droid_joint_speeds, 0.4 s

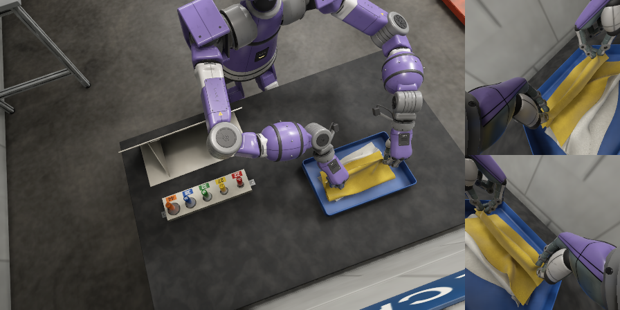R joints 97 24 -100 97 -145 65 -98, 541 5 67, 5 1 -100, 99 15 5, 0, tips 16 42 122, 24 56 125, 6 54 125, -10 43 55. L joints 63 48 -50 93 55 -54 9, 568 209 67, 5 -2 -100, -90 44 -5, 0, tips 16 -42 123, 24 -55 125, 6 -54 125, -10 -43 56. Torso joints 476. Base. Camera 698 -366 1092, -38 9 -92, 46 88 -10

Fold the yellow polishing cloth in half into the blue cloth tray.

[0.00, 0.02, 0.00, 0.09, -0.02, 0.05, 0.04, 1.00, 0.000, 0.000, 0.000, 0.000, 0.000, 0.000, 0.000, 0.000, 0.000, 0.000, 0.000, 0.000, -0.03, 0.05, 0.01, 0.08, 0.01, -0.02, 0.04, 1.00, 0.000, 0.000, 0.000, 0.000, 0.000, 0.000, 0.000, 0.000, 0.000, 0.000, 0.000, 0.000, 0.000, 0.000, 0.000, 0.000]
